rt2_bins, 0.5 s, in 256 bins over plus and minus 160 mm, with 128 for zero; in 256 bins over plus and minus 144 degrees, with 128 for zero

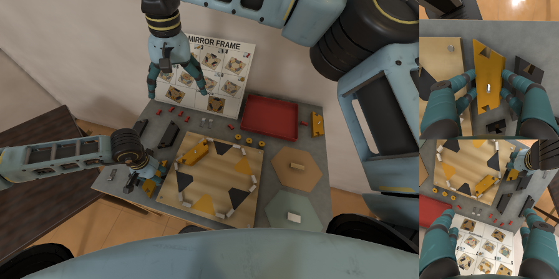R 463 47 304, 0 0 -100, 0 100 0, 112, tips 19 -66 131, 19 66 131, -19 66 131, -19 -66 131. L 335 180 21, 0 0 -100, 37 93 0, 37, tips 19 26 130, 19 -27 131, -19 -27 131, -19 26 131. Base. Head -5 58. Camera 123 -4 587, 53 -5 -85, -9 -100 0

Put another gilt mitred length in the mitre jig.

0 128 128 128 128 128 128 0 128 128 128 128 128 128 128 128 128 128 128 128 109 93 170 128 128 109 204 128 130 129 128 126 128 128 126 128 128 130 129 128 128 128 128 128
